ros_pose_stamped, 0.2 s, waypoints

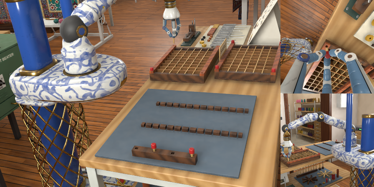R 269 589 111, 1 0 -100, 100 -1 1, 10, tips 0 -13 146, 12 7 146, -11 6 147. Base. Camera 871 -1140 671, -39 81 -44, 92 38 -12
pose: {position: {x: 0.2685, y: 0.5887, z: 0.1108}, orientation: {x: 0.710, y: 0.704, z: 0.006, w: 0.004}}
gripper: {position: 0.0097}
thumb: {thumb_x: 0.0000, thumb_y: -0.0125, thumb_z: 0.1463}
index: {index_x: 0.0122, index_y: 0.0067, index_z: 0.1461}
middle: {middle_x: -0.0107, middle_y: 0.0057, middle_z: 0.1466}
base: {forward: 0.0000, left: 0.0000, turn_left: 0.000}

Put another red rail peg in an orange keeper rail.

pose: {position: {x: 0.2689, y: 0.5885, z: 0.1096}, orientation: {x: 0.710, y: 0.704, z: 0.010, w: 0.001}}
gripper: {position: 0.0000}
thumb: {thumb_x: 0.0000, thumb_y: -0.0012, thumb_z: 0.1411}
index: {index_x: -0.0010, index_y: -0.0013, index_z: 0.1389}
middle: {middle_x: 0.0035, middle_y: -0.0023, middle_z: 0.1384}
